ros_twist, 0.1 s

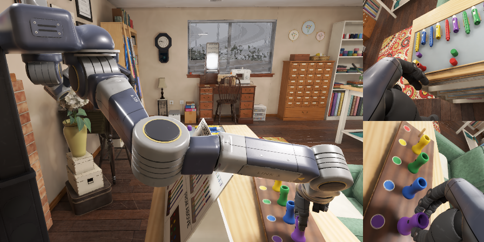R 373 -650 92, 2 -3 -100, 95 30 1, 18, tips 15 28 125, 24 62 125, 6 61 126, -10 43 56, -22 41 51. L 442 249 332, 0 0 -100, -94 34 0, 50, tips 15 -15 124, 24 -79 125, 6 -79 125, -10 -40 66, -22 -39 59. Base. Camera -169 -754 496, 69 67 -29, 70 -72 -1

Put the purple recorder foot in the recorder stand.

right_twist: {linear: {x: 0.001, y: 0.001, z: -0.039}, angular: {x: 0.00, y: 0.00, z: 0.00}}
right_gripper: {position: 0.003}
right_thumb: {thumb_x: 0.000, thumb_y: 0.000, thumb_z: 0.000}
right_index: {index_x: 0.000, index_y: 0.000, index_z: 0.000}
right_middle: {middle_x: 0.000, middle_y: 0.000, middle_z: 0.000}
right_ring: {ring_x: 0.000, ring_y: 0.000, ring_z: 0.000}
right_little: {little_x: 0.000, little_y: 0.000, little_z: 0.000}
left_twist: {linear: {x: 0.000, y: 0.000, z: 0.000}, angular: {x: 0.00, y: 0.00, z: 0.00}}
left_gripper: {position: 0.050}
left_thumb: {thumb_x: 0.000, thumb_y: 0.000, thumb_z: 0.000}
left_index: {index_x: 0.000, index_y: 0.000, index_z: 0.000}
left_middle: {middle_x: 0.000, middle_y: 0.000, middle_z: 0.000}
left_ring: {ring_x: 0.000, ring_y: 0.000, ring_z: 0.000}
left_little: {little_x: 0.000, little_y: 0.000, little_z: 0.000}
cmd_vel: {linear: {x: 0.000, y: 0.000}, angular: {z: 0.00}}
